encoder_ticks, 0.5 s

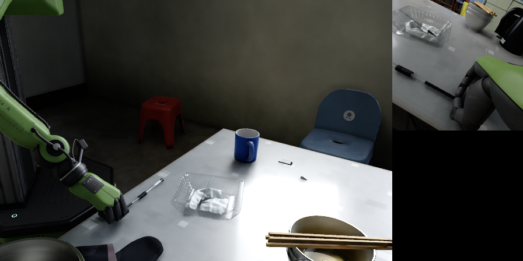R joints -33 45 73 -6 81, 266 -519 447, 19 13 -97, 77 -64 7, 0, tips 18 36 107, 19 52 108, 7 44 67, -10 41 60. Torso joints 508. Camera 298 -1217 973, 22 90 -39, 97 -22 3
1667,2564,2880,1979,2966,0,18,36,107,19,52,108,7,44,67,-10,41,60,508

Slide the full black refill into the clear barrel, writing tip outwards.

1680,2556,2878,1985,2931,0,17,39,106,20,48,106,7,44,66,-10,41,60,508
